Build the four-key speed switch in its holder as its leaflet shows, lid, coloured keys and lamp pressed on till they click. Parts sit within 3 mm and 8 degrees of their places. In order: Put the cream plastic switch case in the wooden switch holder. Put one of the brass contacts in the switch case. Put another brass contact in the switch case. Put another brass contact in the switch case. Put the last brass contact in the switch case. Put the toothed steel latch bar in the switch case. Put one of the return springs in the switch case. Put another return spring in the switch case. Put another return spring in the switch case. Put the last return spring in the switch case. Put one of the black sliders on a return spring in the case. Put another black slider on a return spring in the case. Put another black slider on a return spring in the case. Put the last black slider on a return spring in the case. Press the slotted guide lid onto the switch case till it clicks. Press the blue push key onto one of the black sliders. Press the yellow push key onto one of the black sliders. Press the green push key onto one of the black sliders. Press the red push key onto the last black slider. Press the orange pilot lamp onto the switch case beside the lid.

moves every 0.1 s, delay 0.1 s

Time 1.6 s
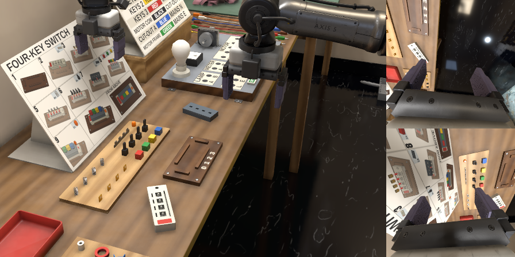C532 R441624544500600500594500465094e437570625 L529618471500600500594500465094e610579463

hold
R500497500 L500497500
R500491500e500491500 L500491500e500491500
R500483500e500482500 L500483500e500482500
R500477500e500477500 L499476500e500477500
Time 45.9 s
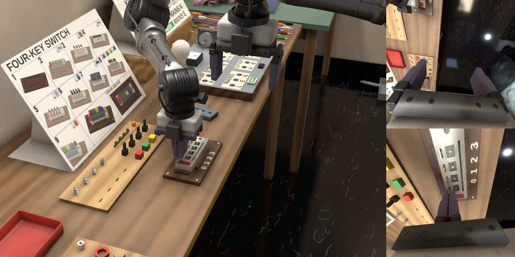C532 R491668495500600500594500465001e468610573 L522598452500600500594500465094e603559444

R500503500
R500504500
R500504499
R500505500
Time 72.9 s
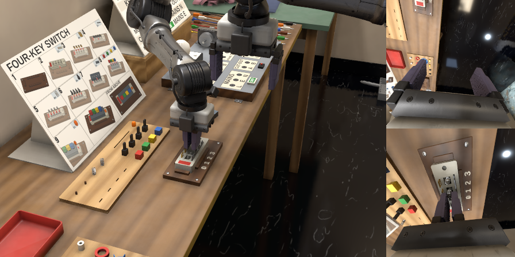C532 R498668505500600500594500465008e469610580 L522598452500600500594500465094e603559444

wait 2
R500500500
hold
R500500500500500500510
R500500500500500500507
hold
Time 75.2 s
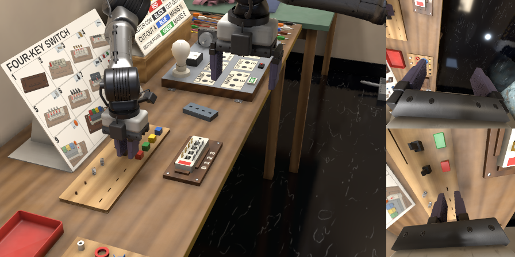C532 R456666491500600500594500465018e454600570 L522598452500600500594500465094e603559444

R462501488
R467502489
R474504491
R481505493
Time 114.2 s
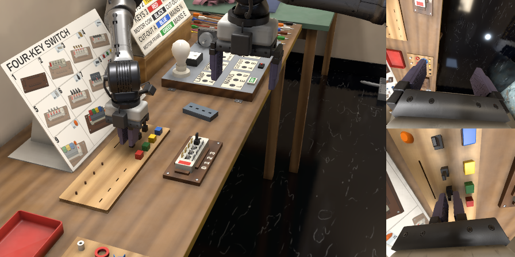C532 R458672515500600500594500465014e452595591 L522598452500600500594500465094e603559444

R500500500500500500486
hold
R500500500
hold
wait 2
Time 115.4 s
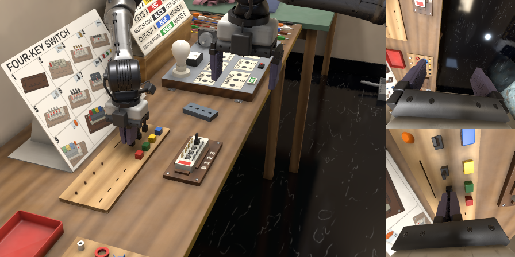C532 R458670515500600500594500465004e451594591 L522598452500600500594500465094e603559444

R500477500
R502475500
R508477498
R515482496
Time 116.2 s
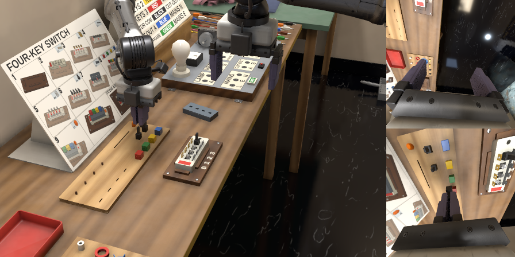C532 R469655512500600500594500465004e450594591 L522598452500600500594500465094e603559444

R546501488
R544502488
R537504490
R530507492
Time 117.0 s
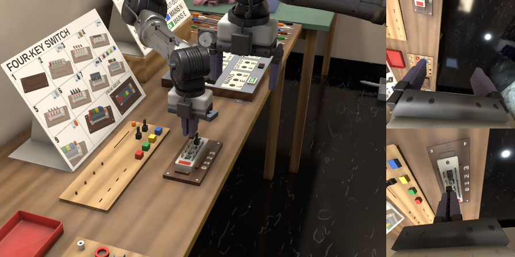C532 R498660505500600500594500465004e466608580 L522598452500600500594500465094e603559444

R501509500
R500505500
hold
hold
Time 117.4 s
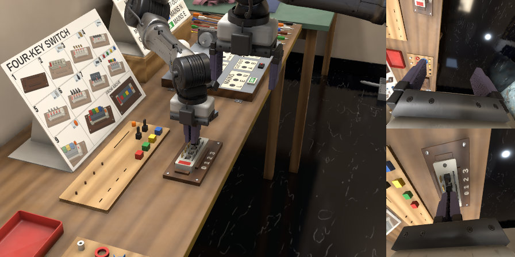C532 R498664505500600500594500465004e468609580 L522598452500600500594500465094e603559444

R500500500
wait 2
R500501500
R500502500
R500503500
R500503500
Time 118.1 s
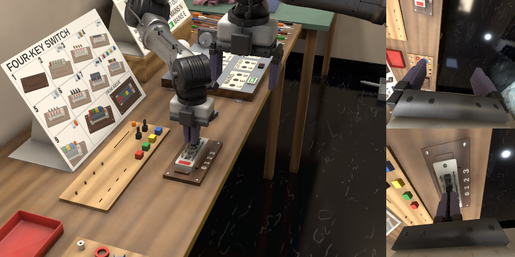C532 R498665505500600500594500465004e468609580 L522598452500600500594500465094e603559444

R500503500
R500503500
R500504500
R500505500
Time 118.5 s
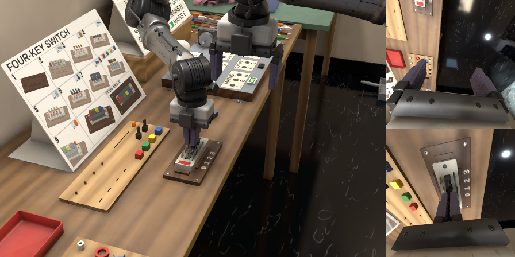C532 R498666504500600500594500465004e468609580 L522598452500600500594500465094e603559444

R500505500
R500505500
hold
R500500500
hold
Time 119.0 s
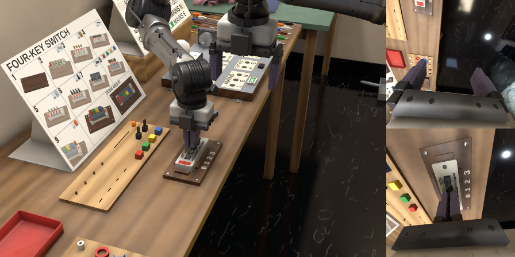C532 R498667504500600500594500465004e469609580 L522598452500600500594500465094e603559444

hold
hold
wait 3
R501499500
hold
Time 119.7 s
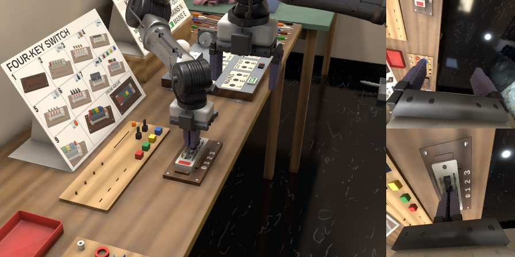C532 R498667505500600500594500465004e468609580 L522598452500600500594500465094e603559444

R500501500
R500503500
R500503500
R500503500
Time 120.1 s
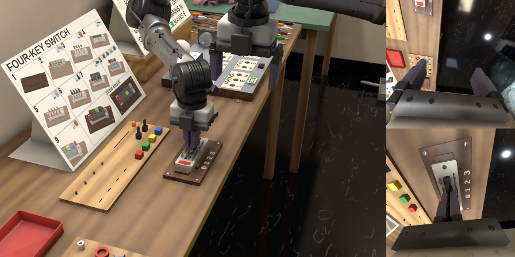C532 R498667504500600500594500465004e469609580 L522598452500600500594500465094e603559444

hold
hold
R500500500500500500510
R500500500500500500507
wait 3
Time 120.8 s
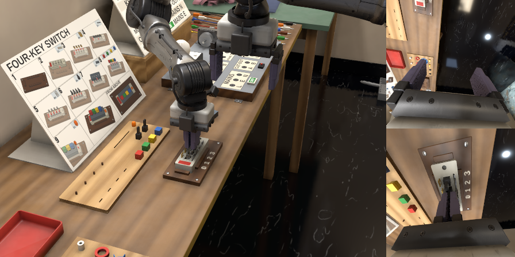C532 R498668504500600500594500465004e469610580 L522598452500600500594500465094e603559444

hold
hold
hold
hold
R500497500
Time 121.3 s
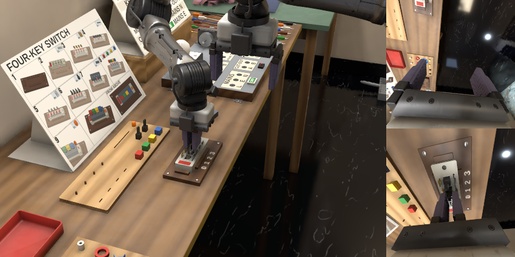C532 R498668504500600500594500465011e469610580 L522598452500600500594500465094e603559444

R500492501
R496486503
R490483506500500500503
R479487511
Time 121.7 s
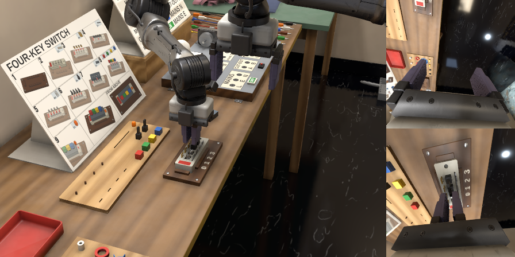C532 R497664505500600500594500465011e468609581 L522598452500600500594500465094e603559444

R470493515
R464497519
R462499521
R461500521
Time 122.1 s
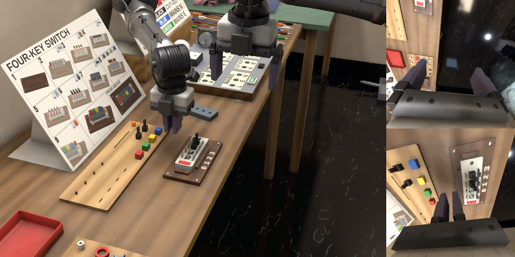C532 R484661512500600500594500465011e460602587 L522598452500600500594500465094e603559444

R462500520
R465501518
R469503516
R475505513
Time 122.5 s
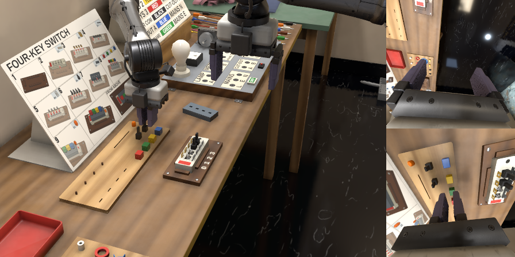C532 R469661520500600500594500465014e451592596 L522598452500600500594500465094e603559444

R481506511
R489505506
R496505503
hold
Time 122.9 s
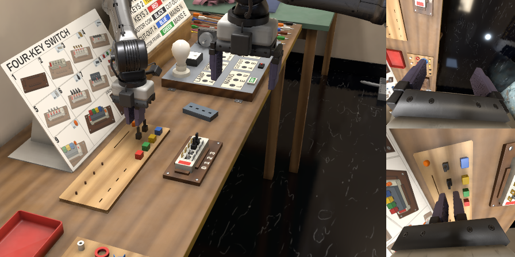C532 R462663524500600500594500465014e448588600 L522598452500600500594500465094e603559444

R500501500
hold
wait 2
R500503500
R500505500
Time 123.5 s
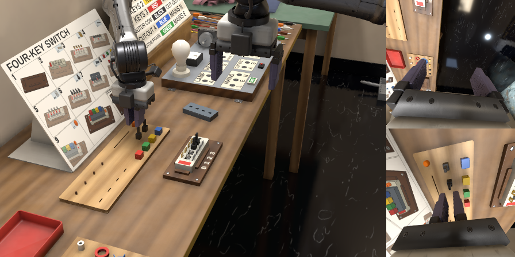C532 R462664524500600500594500465014e448588599 L522598452500600500594500465094e603559444

R500509500
R500511500
R500511500
R499510500
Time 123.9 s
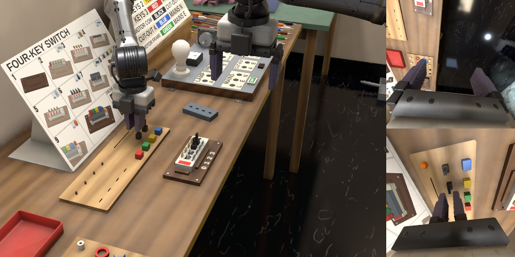C532 R462668524500600500594500465014e450590599 L522598452500600500594500465094e603559444

R499509500
R500508500
R501506500
R500504500
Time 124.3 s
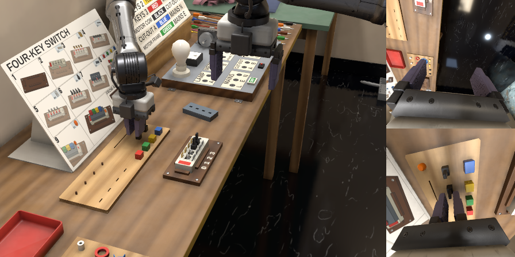C532 R462672524500600500594500465014e451592598 L522598452500600500594500465094e603559444

hold
hold
R500500500500501500486
hold
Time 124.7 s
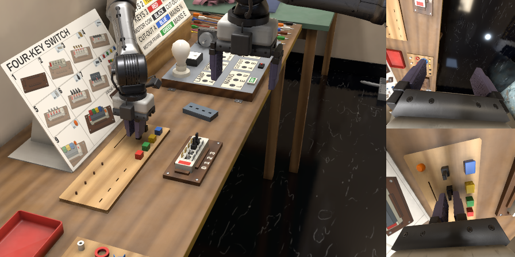C532 R461672524500600500594500465014e451592598 L522598452500600500594500465094e603559444

hold
hold
hold
hold
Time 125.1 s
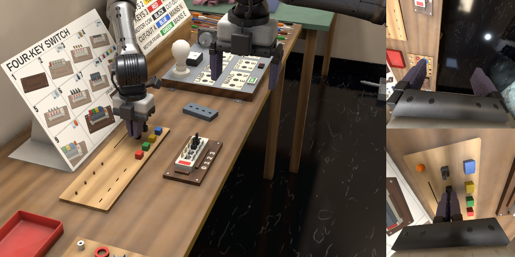C532 R461672524500600500593500464004e451592598 L522598452500600500594500465094e603559444

hold
hold
R500497500
R500493500
R500486500
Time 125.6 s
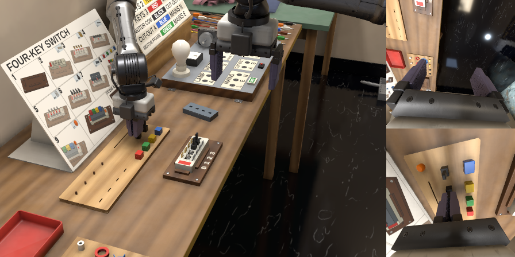C532 R462671524500600500593500464004e451591598 L522598452500600500594500465094e603559444

R500480500
R500476499
R502475498
R508478495
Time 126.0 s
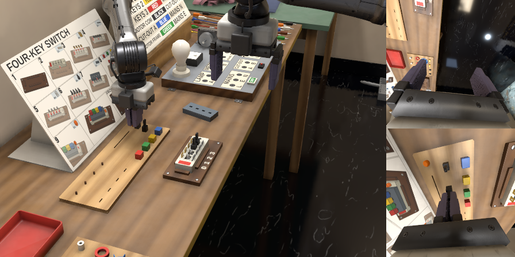C532 R462662524500600500593500464004e448588600 L522598452500600500594500465094e603559444

R514482490
R522488483500499500500
R530493478
R536498475
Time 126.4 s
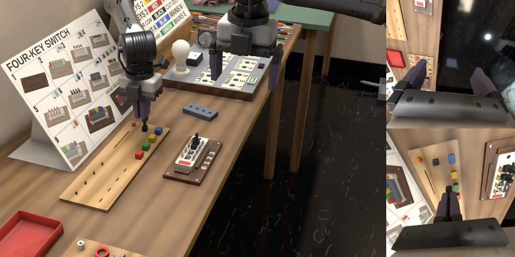C532 R469656519500600500594500465004e448589597 L522598452500600500594500465094e603559444

R539500472
R539500472
R538501473
R533504477
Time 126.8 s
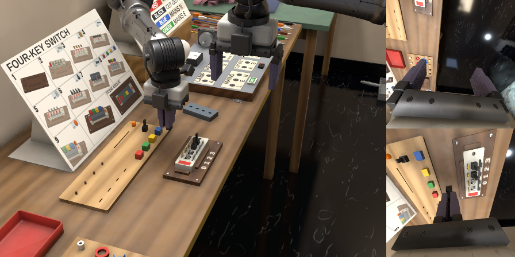C532 R485655507500600500594500465004e457601586 L522598452500600500594500465094e603559444

R526507481
R518510487
R511513492
R506513496
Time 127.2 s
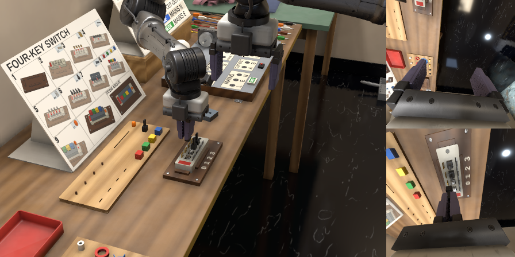C532 R496660500500600500594500465004e466608576 L522598452500600500594500465094e603559444

R502512498
R501508499
R501505500
hold
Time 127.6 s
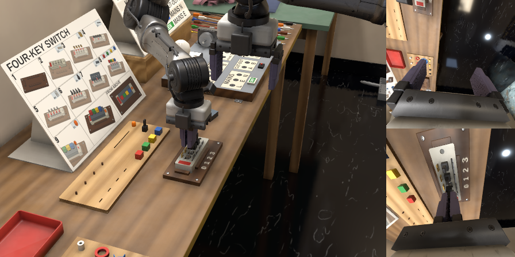C532 R496663499500600500594500465004e468609575 L522598452500600500594500465094e603559444

R499501500
hold
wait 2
R500501500
R500502500
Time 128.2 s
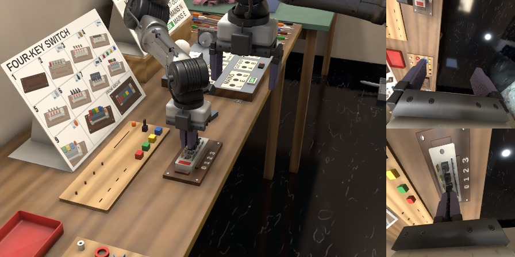C532 R496664499500600500594500465004e468609576 L522598452500600500594500465094e603559444

R500503500
R500503500
R500503500
R500503501
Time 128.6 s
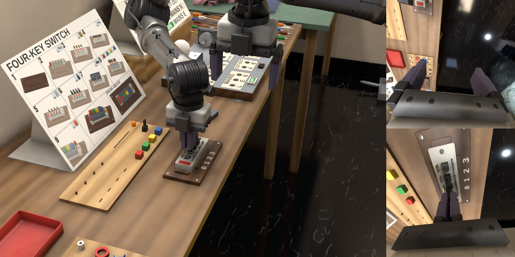C532 R496665499500600500594500465004e468609575 L522598452500600500594500465094e603559444

R500505501
R500500500
hold
hold
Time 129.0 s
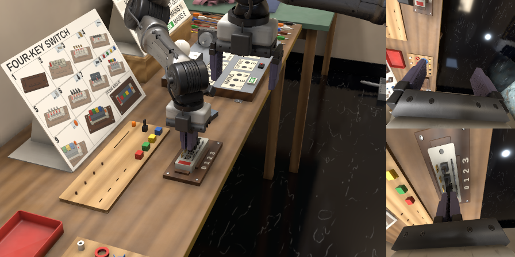C532 R496665499500600500594500465004e468609575 L522598452500600500594500465094e603559444

hold
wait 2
R500499501
R501499501
R500499501
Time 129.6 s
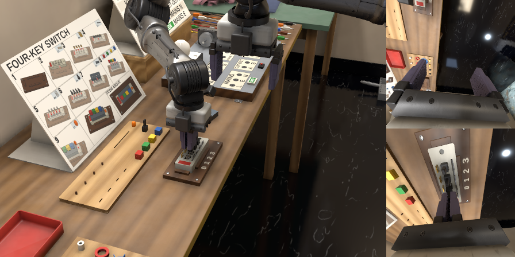C532 R496665499500600500594500465004e468609576 L522598452500600500594500465094e603559444

hold
R500500500
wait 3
R500500499
hold
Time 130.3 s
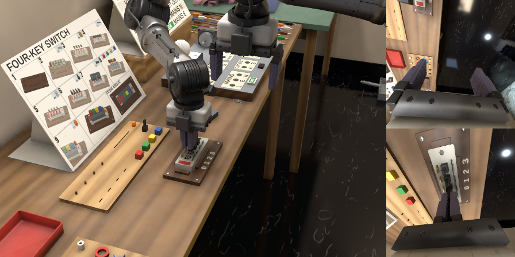C532 R497665499500600500594500465004e468609576 L522598452500600500594500465094e603559444

hold
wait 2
R500501500
R500503500
R500504500
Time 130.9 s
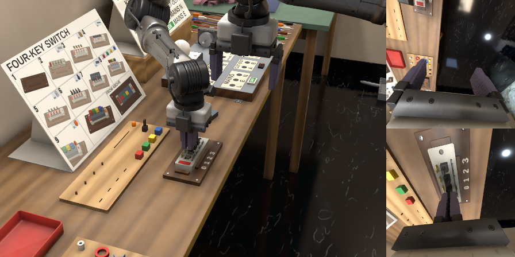C532 R497665499500600500594500465004e468609575 L522598452500600500594500465094e603559444

R500504500
R499504500
R499504500
R500505500
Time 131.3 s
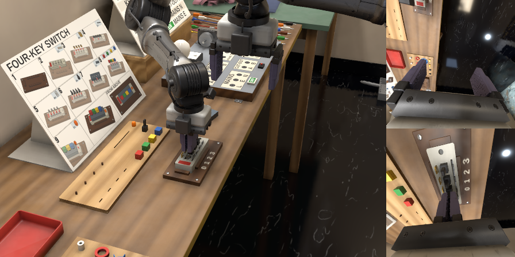C532 R496667499500600500594500465004e469610575 L522598452500600500594500465094e603559444

R500500500
hold
hold
hold
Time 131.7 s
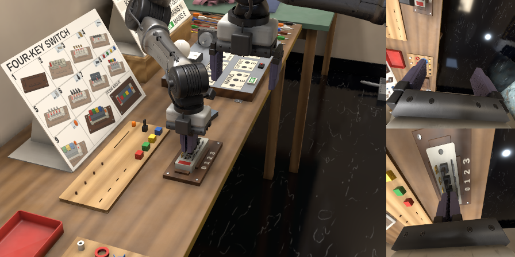C532 R496667499500600500594500465004e469610575 L522598452500600500594500465094e603559444

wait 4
R501499501
R501500501
R500502500
R500503500
R500503500
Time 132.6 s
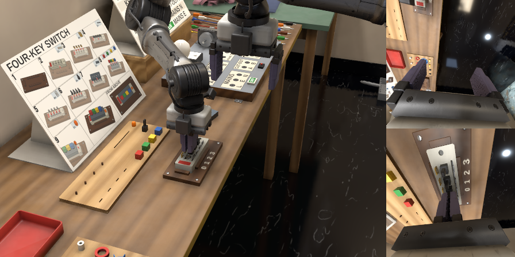C532 R496667499500600500594500465004e469610576 L522598452500600500594500465094e603559444

hold
R500501500
hold
hold
R500501500500500500510
R500501500500500500507
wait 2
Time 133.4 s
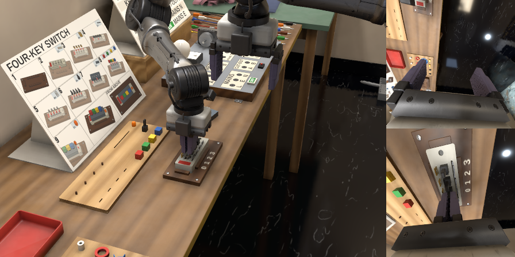C532 R496668499500600500594500465004e469610576 L522598452500600500594500465094e603559444

hold
hold
R500498500
R500495500
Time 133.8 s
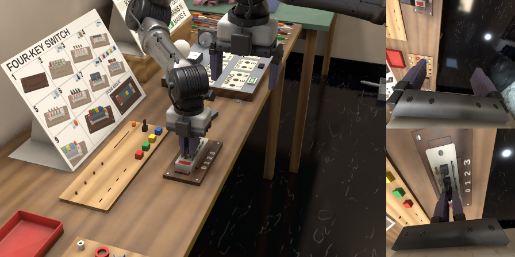C532 R496668499500600500594500465011e469610576 L522598452500600500594500465094e603559444

R499491501
R497486503
R492484508500500500503
R485488516
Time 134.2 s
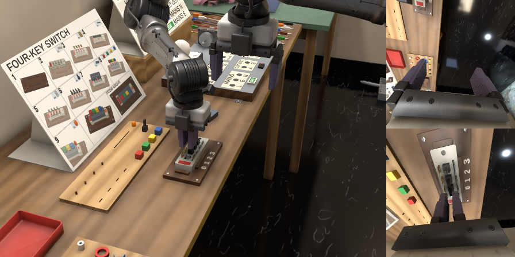C532 R496663500500600500594500465011e468609576 L522598452500600500594500465094e603559444

R478494525
R474498530
R472499531
R471500531
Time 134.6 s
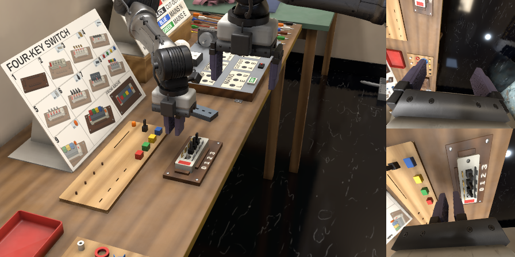C532 R484661513500600500594500465014e458601589 L522598452500600500594500465094e603559444

R472500531
R472500531
R473501529
R476502526
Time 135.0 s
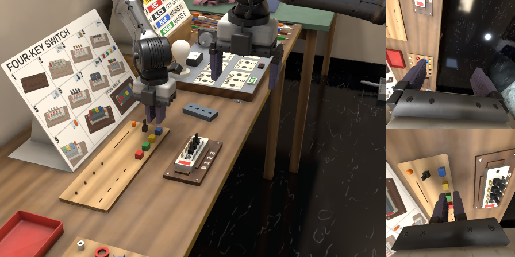C532 R474661524500600500594500465014e452593598 L522598452500600500594500465094e603559444

R480503522
R485505517
R490506511
R495506505
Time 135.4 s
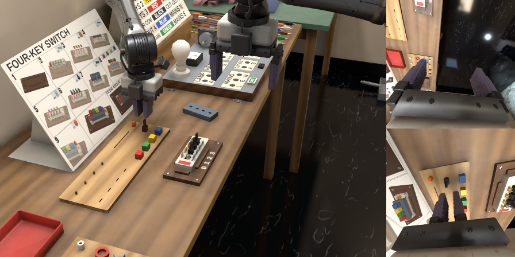C532 R466662533500600500594500465014e447584605 L522598452500600500594500465094e603559444

R498504502
hold
R500501500
hold
